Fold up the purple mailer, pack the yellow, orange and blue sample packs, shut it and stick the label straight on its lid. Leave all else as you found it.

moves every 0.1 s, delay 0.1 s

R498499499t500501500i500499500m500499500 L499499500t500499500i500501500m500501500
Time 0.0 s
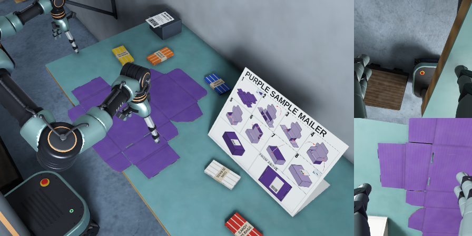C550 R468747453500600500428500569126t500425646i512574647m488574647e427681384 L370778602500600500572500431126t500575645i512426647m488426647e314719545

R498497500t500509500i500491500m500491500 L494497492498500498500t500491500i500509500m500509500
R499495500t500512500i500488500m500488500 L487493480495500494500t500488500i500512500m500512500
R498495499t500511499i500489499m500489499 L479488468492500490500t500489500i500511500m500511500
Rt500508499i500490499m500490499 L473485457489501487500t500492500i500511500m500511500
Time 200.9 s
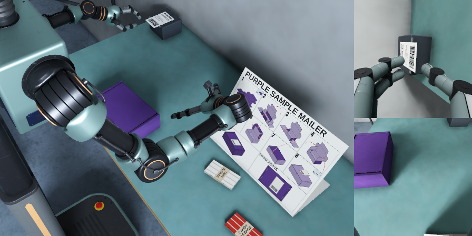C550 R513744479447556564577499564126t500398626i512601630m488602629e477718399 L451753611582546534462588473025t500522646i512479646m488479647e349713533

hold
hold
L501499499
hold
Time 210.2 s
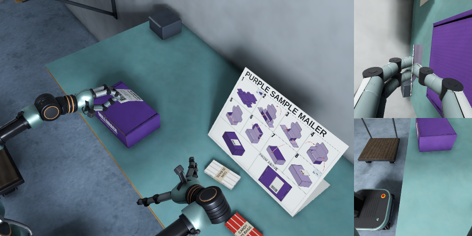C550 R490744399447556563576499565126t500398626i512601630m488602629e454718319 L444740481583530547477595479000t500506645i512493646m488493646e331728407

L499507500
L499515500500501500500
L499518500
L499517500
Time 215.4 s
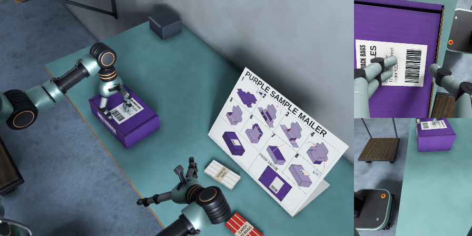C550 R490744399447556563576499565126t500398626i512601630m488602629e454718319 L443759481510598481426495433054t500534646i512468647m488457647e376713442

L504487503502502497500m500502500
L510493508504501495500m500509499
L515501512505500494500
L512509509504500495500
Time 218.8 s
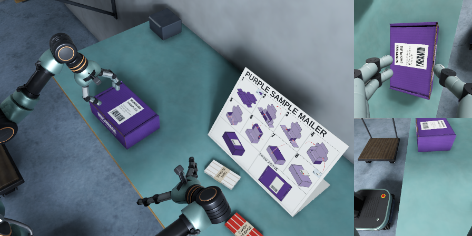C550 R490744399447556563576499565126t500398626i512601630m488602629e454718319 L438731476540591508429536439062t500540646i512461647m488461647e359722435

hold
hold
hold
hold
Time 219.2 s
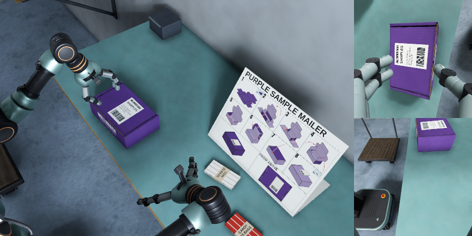C550 R490744399447556563576499565126t500398626i512601630m488602629e454718319 L438731476540591508429536439062t500540646i512461647m488461647e359722435

hold
hold
hold
hold
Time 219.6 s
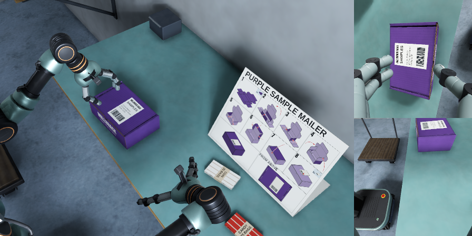C550 R490744399447556563576499565126t500398626i512601630m488602629e454718319 L438731476540591508429536439062t500540646i512461647m488461647e359722435

done
